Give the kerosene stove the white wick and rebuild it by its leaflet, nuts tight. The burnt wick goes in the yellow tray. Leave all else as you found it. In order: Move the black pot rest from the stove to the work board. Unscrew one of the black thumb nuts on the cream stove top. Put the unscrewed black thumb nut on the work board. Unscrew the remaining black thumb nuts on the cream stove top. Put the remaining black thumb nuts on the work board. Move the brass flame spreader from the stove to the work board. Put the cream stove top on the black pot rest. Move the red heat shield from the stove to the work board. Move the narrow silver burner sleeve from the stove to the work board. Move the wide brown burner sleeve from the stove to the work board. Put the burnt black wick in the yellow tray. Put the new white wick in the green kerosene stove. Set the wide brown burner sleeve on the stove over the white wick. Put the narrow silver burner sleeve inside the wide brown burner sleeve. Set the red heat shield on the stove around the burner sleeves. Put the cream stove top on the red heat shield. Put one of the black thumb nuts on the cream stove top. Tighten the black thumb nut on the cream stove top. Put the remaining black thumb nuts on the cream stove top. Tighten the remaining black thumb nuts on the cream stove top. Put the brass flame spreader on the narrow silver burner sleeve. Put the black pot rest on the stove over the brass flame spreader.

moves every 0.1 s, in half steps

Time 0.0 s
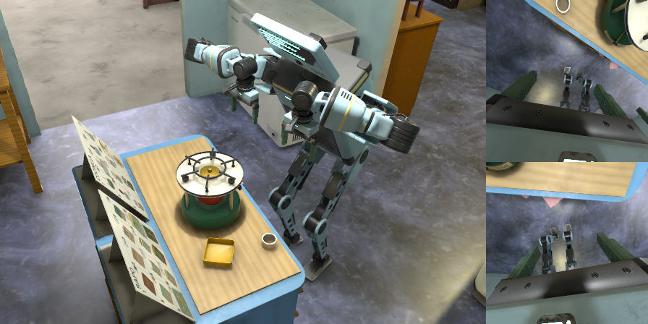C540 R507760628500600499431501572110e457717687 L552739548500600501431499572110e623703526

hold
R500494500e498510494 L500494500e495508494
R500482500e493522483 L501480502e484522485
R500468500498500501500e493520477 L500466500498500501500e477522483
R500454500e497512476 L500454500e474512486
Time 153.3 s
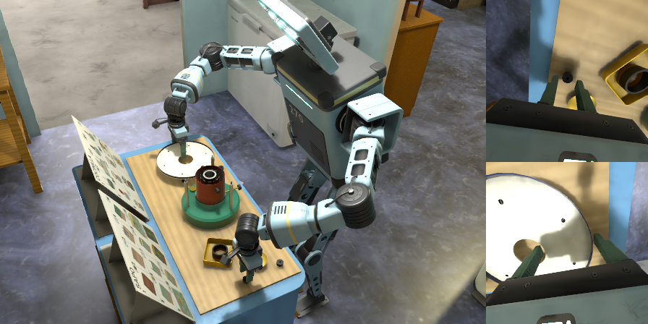C540 R438801625499600500455500589098e473726692 L510802467500600500454500589033e581717464

hold
R500500500500500500483
hold
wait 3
R500494500
R500486500
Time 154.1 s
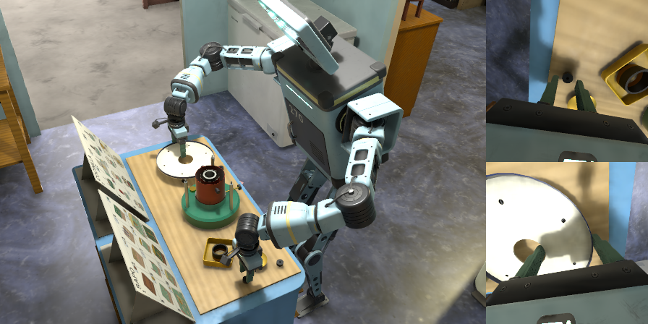C540 R438801625499600500455499589090e473726692 L510802467500600500454500589033e581718464

R500468500
R502450496
R506430489
R508416482e496466498
R512406474e493462492
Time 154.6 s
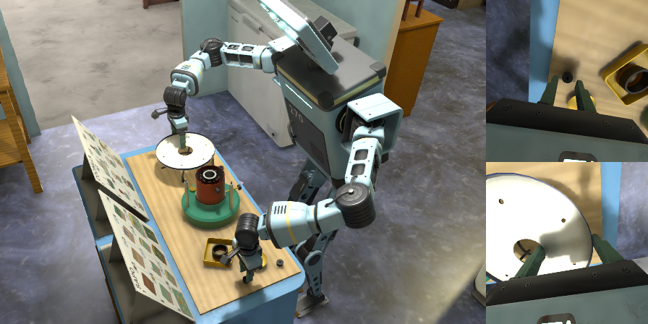C540 R439786623499600501455499589090e473720692 L510802467500600500454500589033e581717464

R515400468e492464488
R518402466e490466482
R518408460e488466474
R525428446499498498500e485474465
R534452433e482480449
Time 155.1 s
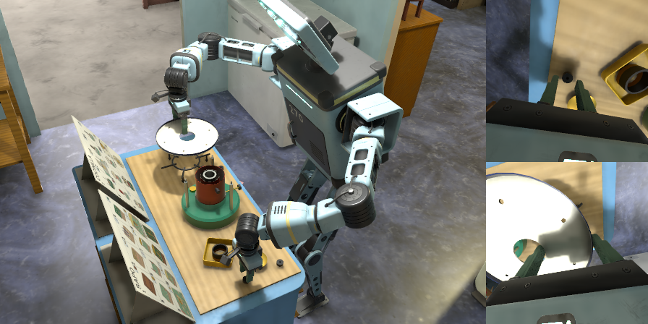C540 R444761613499600500454499589090e469711686 L510802467500600500454500589033e581717464

R542476418e480490438
R546488407e479494425
R547496402e483498419
R547496402e488496417
R547496402e493496413
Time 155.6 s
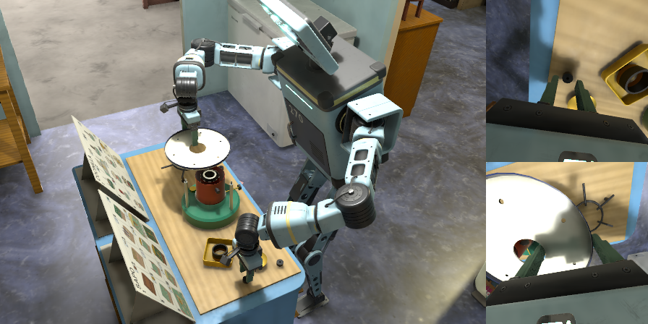C540 R457758588499600501454499589090e464709664 L510802467500600500454500589033e581717464

R547500405e497498412
R542504415e502502421
R534508430e506504437
R523514456
R511516479
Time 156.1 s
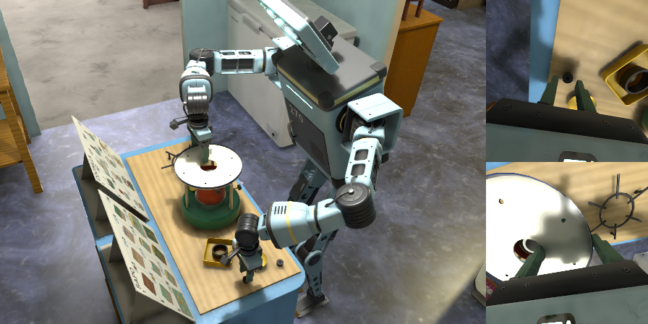C540 R467761567499600501454499589090e465710644 L510802467500600500454500589033e581717464

R503506492
R502500499497498500500
R500498500
hold
L500502500
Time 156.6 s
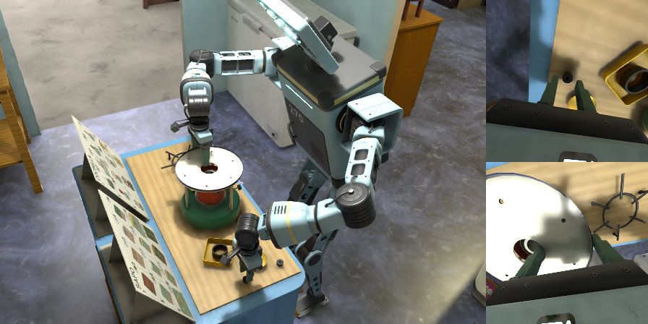C540 R467762566499600500454499589090e465710644 L510802467500600500454500589033e581717464

R500502500 L500508500
R502508499 L500514503
R502514499 L500524503
R502518499 L500532503
R501518502497502497500 L501526502
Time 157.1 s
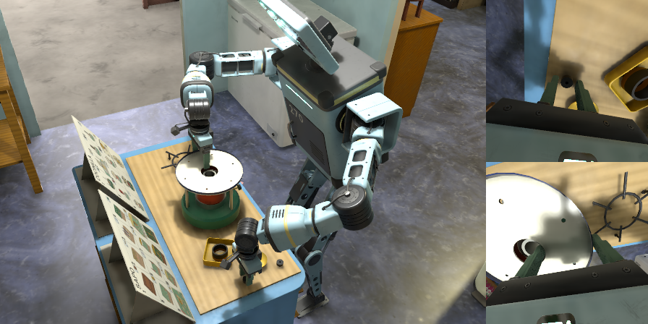C540 R468765566499600500454499589090e465712643 L510808468500600500454500589033e580720465

R501516502 L500514500
R500512500497500500500
R500508500
hold
hold
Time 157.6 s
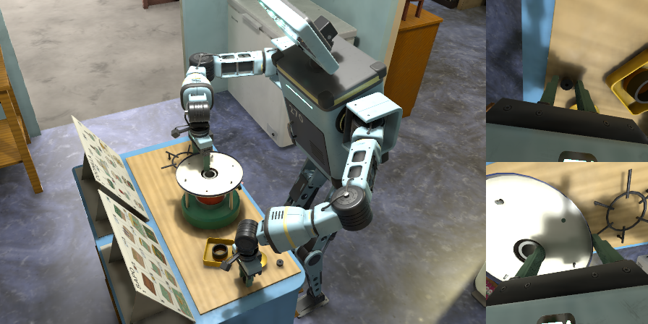C540 R468768566499600499454500589090e465714644 L510809468500600500454500589033e579721465

R500502500500500500510 L500500500500502500467
R500502500500500500508
L500500500500500500500
hold
hold
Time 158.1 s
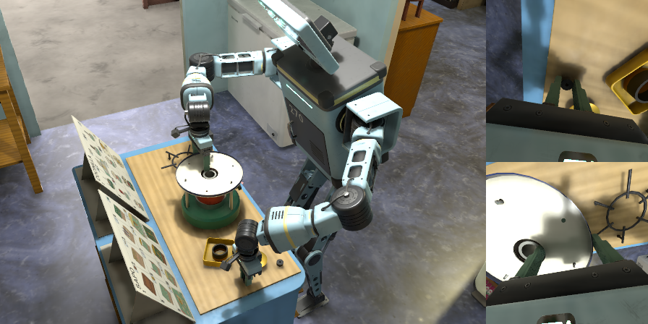C540 R468768566499600499454501589091e465714644 L510809468500600500454500589022e579721465

hold
R502502499
hold
hold
R500496500 L500494500
R500488500 L500486500
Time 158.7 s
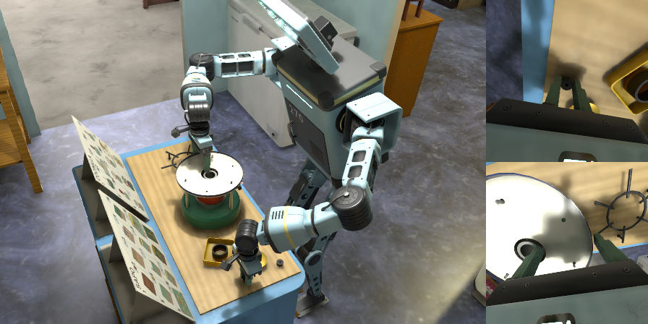C540 R468768566500600499454501589098e465714644 L510808468500600500454500589022e579721465

R500472500 L498472501500496500500
R501460504501500502460 L497460505500490500500e503476497
R507460520501500502460 L489452512500470500500e497472500
R516468539500500500460 L483448523500448500500e490476501
R525482565502500499460e495488561 L474450537500424500500e481478506
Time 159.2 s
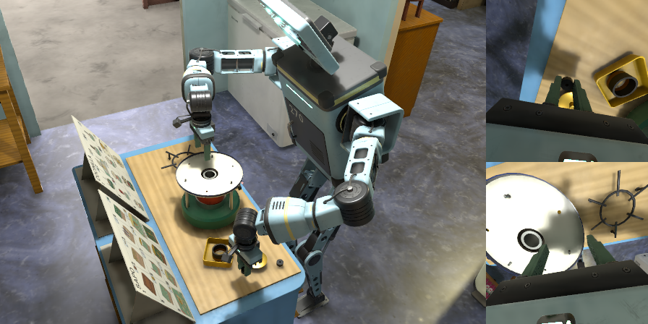C540 R469759570499600499454500589067e464710648 L508797470500600500435500576022e579715465

R534494584502500499466e498494579 L469454543500408500500e473480508
R536500593e503498588 L464452544500402500500e470478511
R541512595 L466458546500400500500e468482512
R536526583 L464456544500398500500e465478515
R527548567 L466454546501396502500
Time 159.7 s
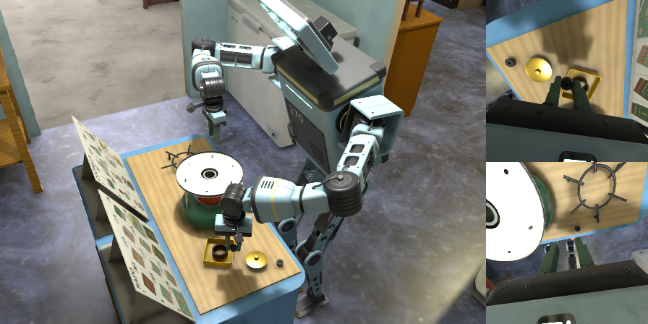C540 R479761594499600499454500589033e465710670 L499785483500600500400500495022e571709468

R520574547500502500500 L464452547501394502500
R515594529 L464456547500394500500
R509604519 L463454546500394500500e460472524
R506606516 L463452546500394500500e460468527
R505600514 L466454546500396500500e463470527
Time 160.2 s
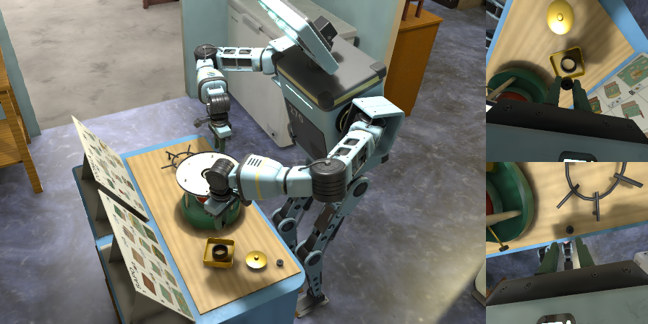C540 R482783602499600500455500589033e468723678 L490773494500600500442500419022e561702474

R505590512 L466454549500396500500e463472530
R502568506 L464454547500394500500e461470534
R501542502 L464456547500394500500
R500522500 L464464550500394500500
L460468554498394501500
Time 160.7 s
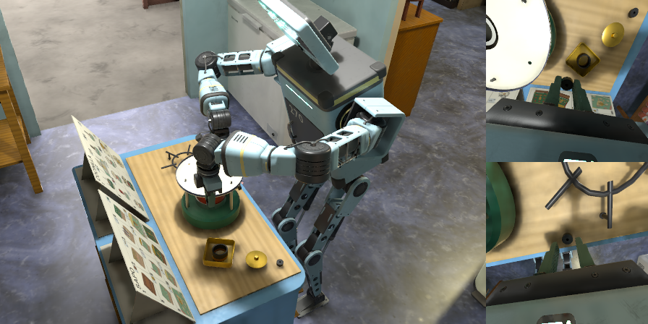C540 R483802604499600500455500589033e469731679 L480761507500600500536500407022e550695483

L457478557498394501500
L456488560500394500500
L456494560501394502500e455486558
L456496560501396502500
L456496560500396500500
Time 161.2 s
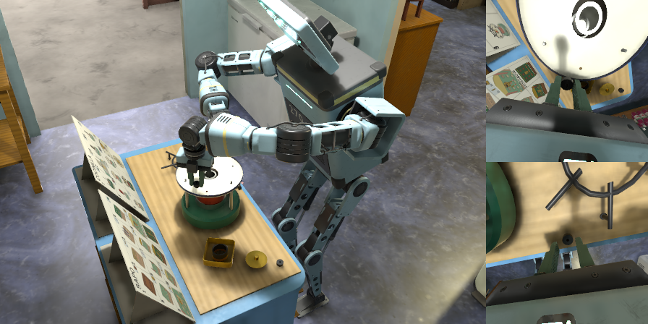C540 R483802604499600500455500589033e469731679 L468756523500600500598500481022e538691498

L456498560500394500500
R500500500 L460502554498404501500
L466510546500420500500
L477516531500446500500
L486516515500472500500
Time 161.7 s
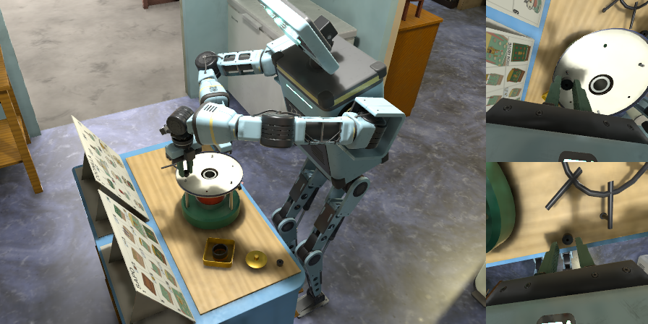C540 R483802604499600500455500589033e469731679 L457758538500600500577500564022e529693514

L497510505501488502500
L500504500
hold
hold
L500508500500486500500
